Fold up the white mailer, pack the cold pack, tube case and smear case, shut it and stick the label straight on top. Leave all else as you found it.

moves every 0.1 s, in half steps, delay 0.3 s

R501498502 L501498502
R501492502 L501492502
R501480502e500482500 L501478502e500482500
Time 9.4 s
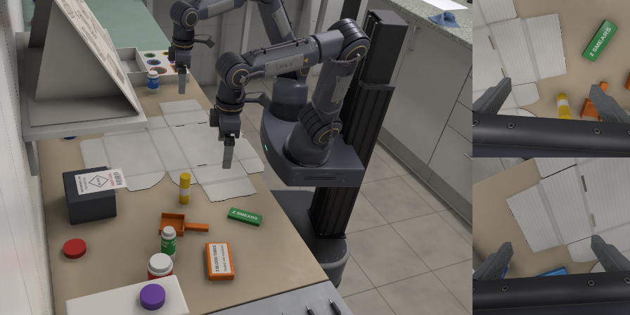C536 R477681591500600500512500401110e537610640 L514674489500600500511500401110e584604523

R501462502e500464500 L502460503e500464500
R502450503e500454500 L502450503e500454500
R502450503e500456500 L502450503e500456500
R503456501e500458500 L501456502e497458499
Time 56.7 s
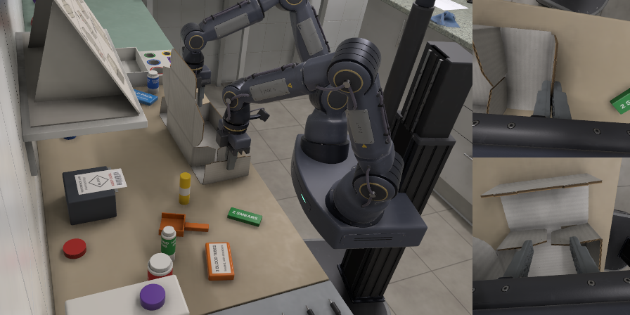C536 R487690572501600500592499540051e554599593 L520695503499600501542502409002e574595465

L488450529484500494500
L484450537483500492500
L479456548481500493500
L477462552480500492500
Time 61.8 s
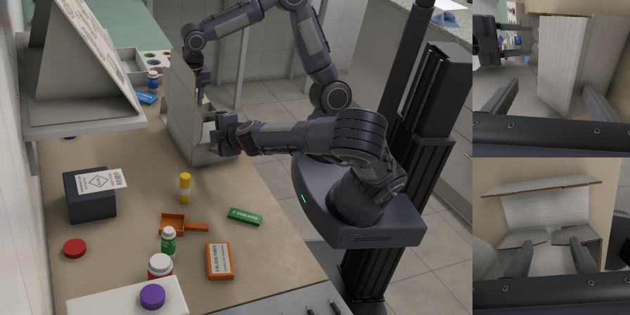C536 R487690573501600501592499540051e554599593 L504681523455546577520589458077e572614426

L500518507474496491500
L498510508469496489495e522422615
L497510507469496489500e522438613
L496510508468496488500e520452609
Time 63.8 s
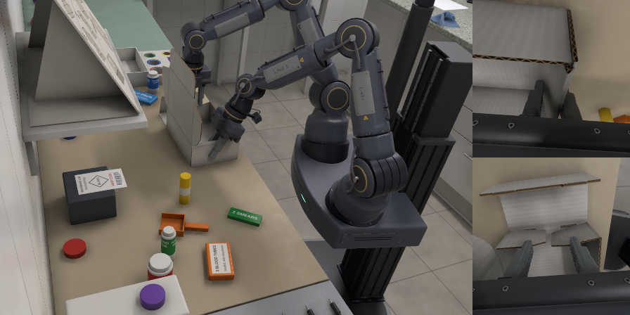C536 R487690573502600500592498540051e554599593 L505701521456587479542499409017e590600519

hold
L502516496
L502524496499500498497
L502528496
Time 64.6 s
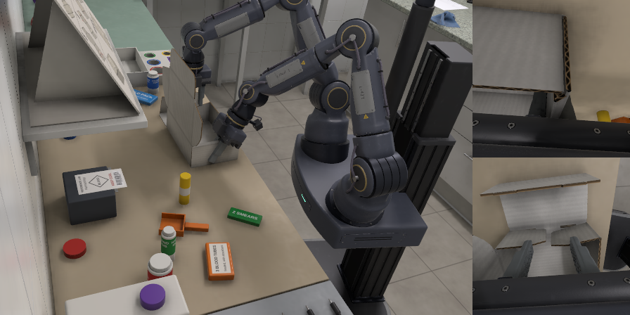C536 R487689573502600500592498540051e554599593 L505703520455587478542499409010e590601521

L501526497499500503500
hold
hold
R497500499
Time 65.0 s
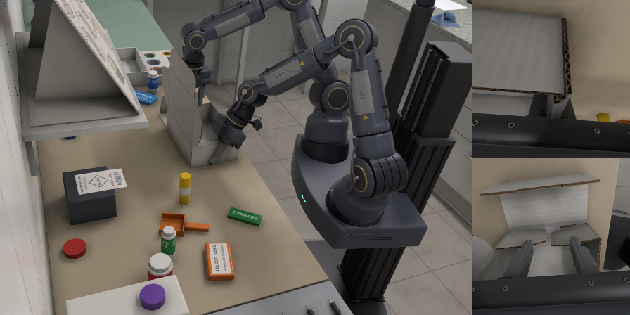C536 R487690573502600500592498540051e554599593 L506704520456587479543499410010e589601520

hold
hold
hold
R500498500
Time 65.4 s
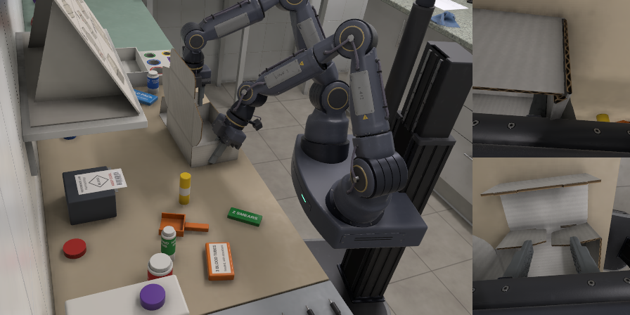C536 R487690573502600500592498540051e554599593 L506704520457588479543500410010e588601520

hold
hold
hold
R501500497
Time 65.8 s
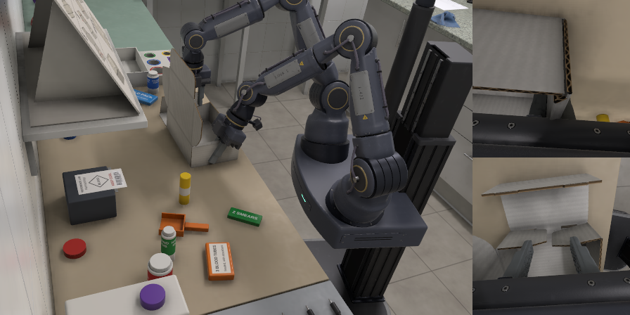C536 R487689573501600500592499540052e554599593 L506704521457588479543500410009e588601519

hold
hold
hold
hold
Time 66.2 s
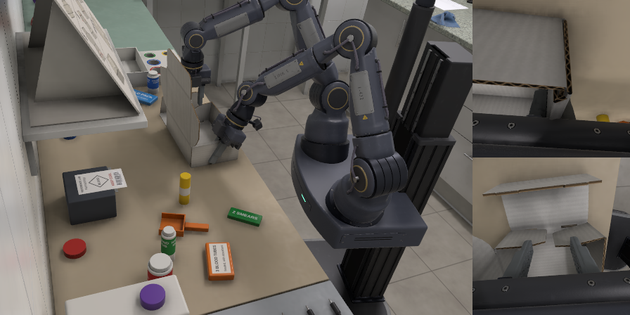C536 R487689573501600500592498540052e554599593 L506704521457588479543500410009e588601519

L498524497
L498526497
L498526497
hold
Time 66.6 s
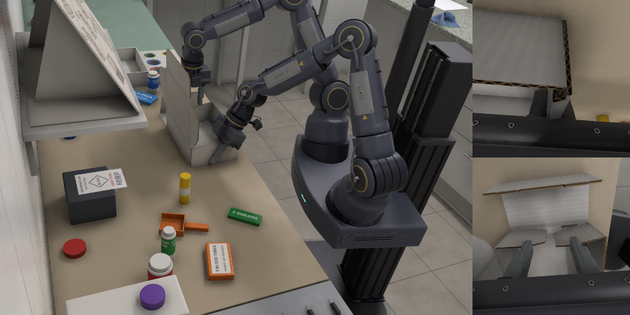C536 R487689573501600500592499540052e554599593 L506704521457588479543500410010e588601519

hold
R500482500 L499522496
R499466503500504500500 L499518496
R493460512500528500500
R490468521500552500500
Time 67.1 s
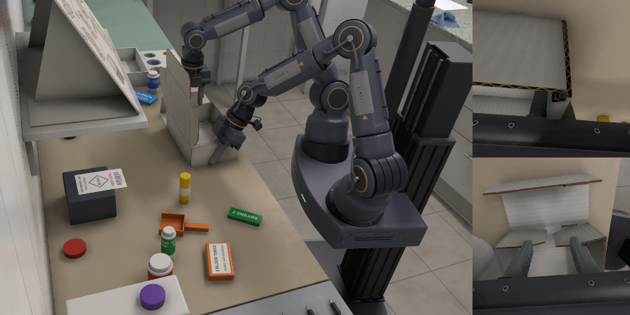C536 R487689573502600500592498540052e555599593 L506704521457588479543500410009e588601519

R487480528500566500500
R488488532501570502500
R488494532501572502500
R488496532501572502500
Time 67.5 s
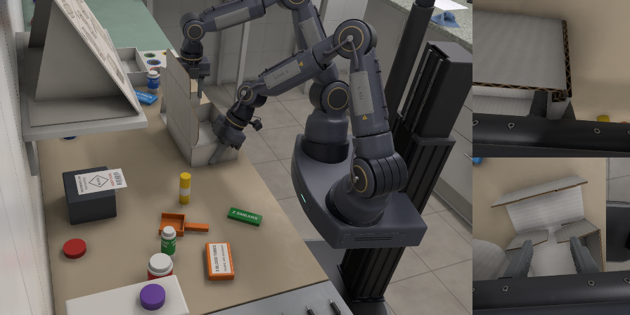C536 R485682576502600500599499516051e556598593 L506704521457588480543500409009e588601519

R488500532500570500500
R487502531500570500500
R486506533500572500500
R488506532501572502500
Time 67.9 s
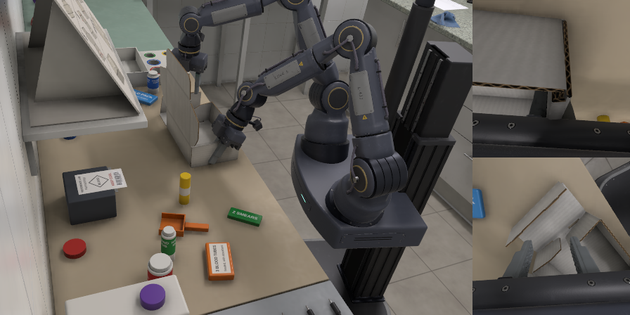C536 R482681583501600500594499465051e555598592 L506704521457588480542500409009e588601519

R488508532501572502500e488504486
R487506528501568502500
R492504517500542500500
hold
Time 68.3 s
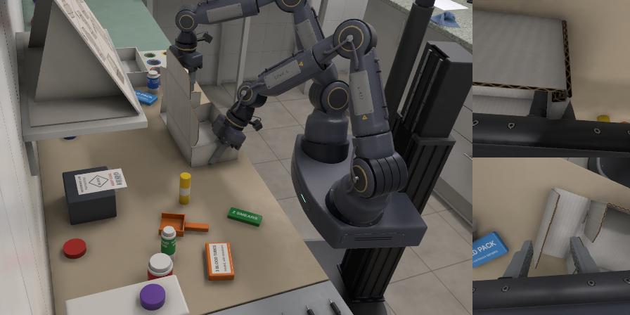C536 R479682590500600500564500423051e553599591 L506704521457588480542500409009e588601519

R501500502500502500500
hold
hold
hold
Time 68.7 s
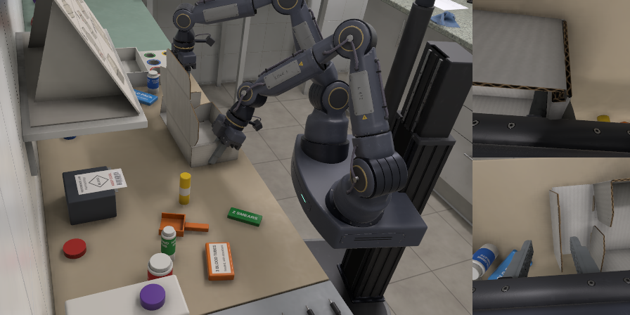C536 R478683593500600500542500409051e552600590 L506704521457588480542500409009e588601519

R503498498
hold
hold
R501500497
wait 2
R502522496499500498495
R504546495
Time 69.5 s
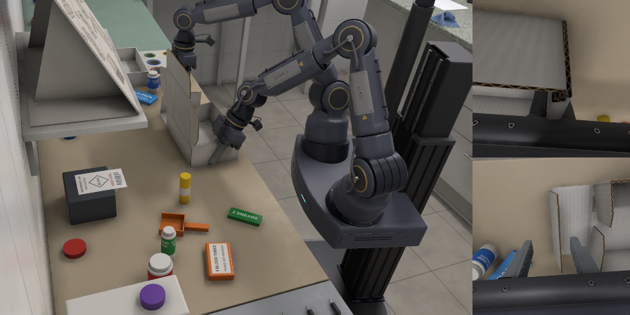C536 R478683593500600500542500409051e552600590 L506704521457588480542500409009e588601519

R502556496497502499500
R502550496
R502534499500500500495
R502518499500498500495
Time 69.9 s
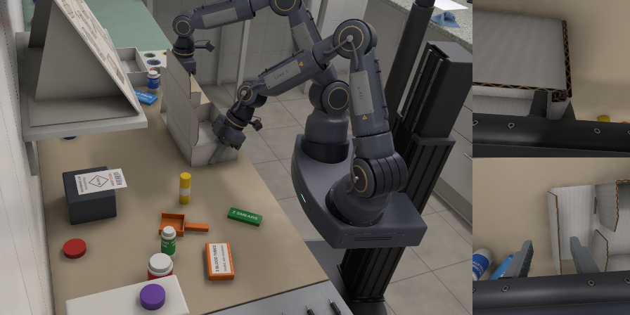C536 R478691592501600499542498409050e550601590 L506704521457588480542500409009e588601519

R502506499500500500495 L499516496
R502500499500500500495
R502498499500500500495
R502498499501500502495
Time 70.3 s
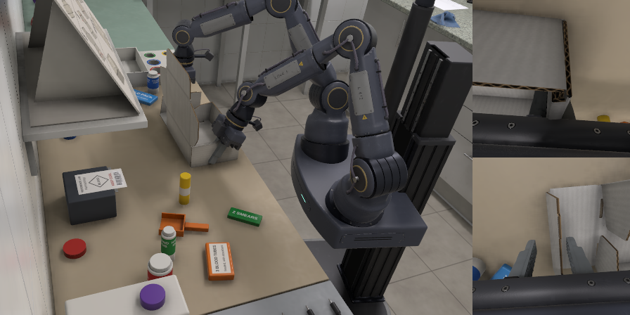C536 R478696592501600498542498409040e548603590 L506704521457588480542500409009e588601519

R502498499501500502495
R501498497500500500495
R502498499500500500495
R502500499500500500495
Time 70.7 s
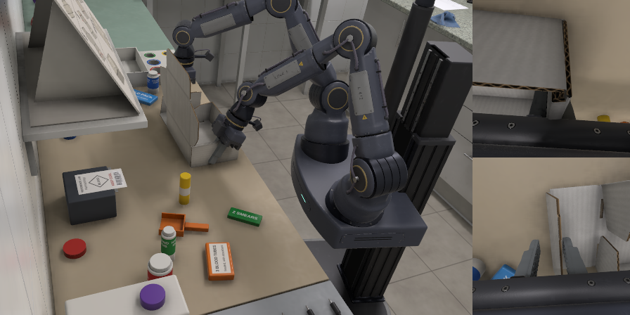C536 R478696592500600499542499409030e548603590 L506704521457588480542500409009e588601519

R502498499500500500495
R502498499500500500495
R502498499500500500495
R502500499500500500495
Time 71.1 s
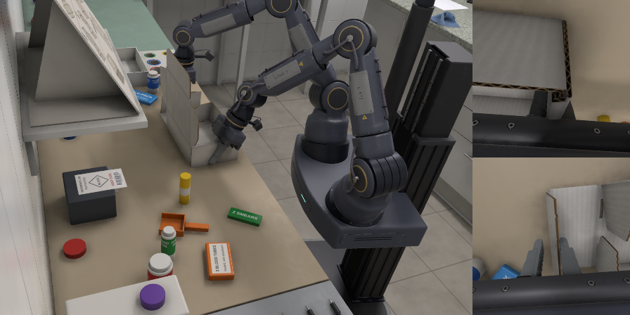C536 R478696592501600498542498409020e548603590 L506704521457588480542500409009e588601519

R502500499500500500495
R502500499500500500497
R502498499500500500497
hold
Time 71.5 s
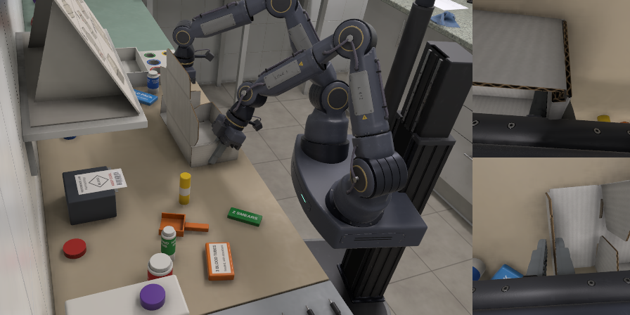C536 R478696592501600498542498409009e548603590 L506704521457588480542500409009e588601519

R501498497500500500497
hold
hold
R502496496500500500504
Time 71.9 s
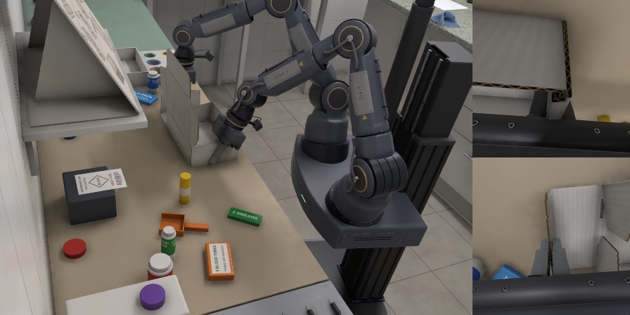C536 R478696593501600499542498409003e548603590 L506704521457588480542500409009e588601519

R503488493
R504476492503500501500
R507462486507500503500
R510452479511500505500
R515448468514498507500
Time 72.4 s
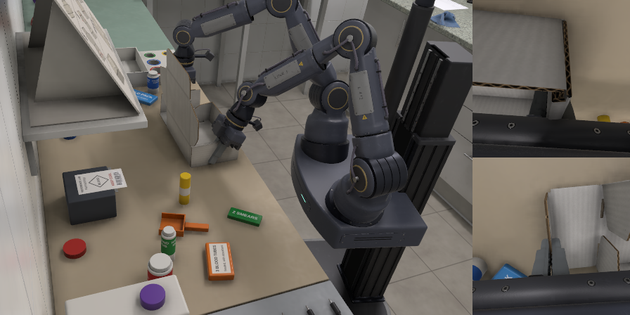C536 R478695593500600500541500409002e549602590 L506704521457588480542500409009e588601519

R518450459517498508500
R523454451518500509500
R524460446518500509500
R524470443518500509500
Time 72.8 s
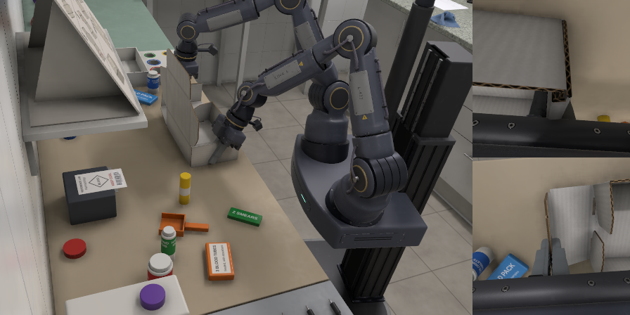C536 R480685589496599510541511410003e556597586 L506704521457588480542500409009e588601519

R524480446518498509521
R518488462512498507500
hold
hold
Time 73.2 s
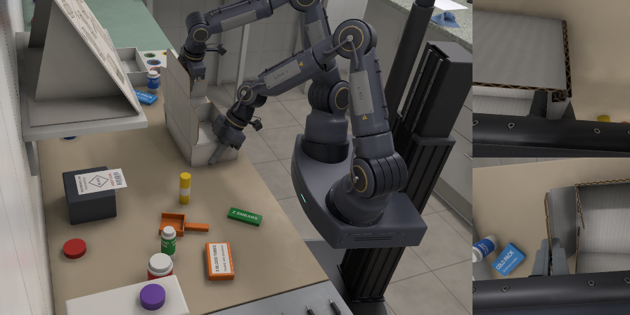C536 R485678578489596525540527412003e563593580 L506704521457588480542500409009e588601519

hold
R502498499500500500500
R499496503496500498540
R489482519469500487540
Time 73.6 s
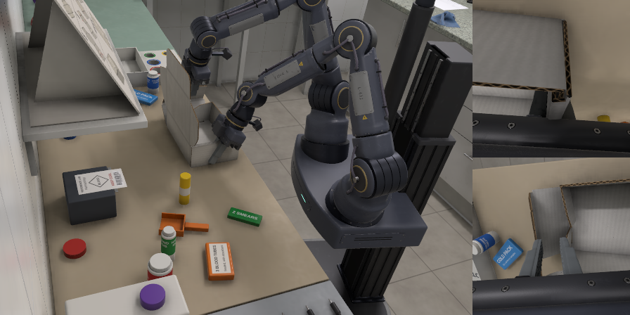C536 R486677575487595528540531414024e564592579 L506704521457588480542500409009e588601519

R474468541441500477540
R462468562424500476540
R451480571418500478540
R449500568420502477530
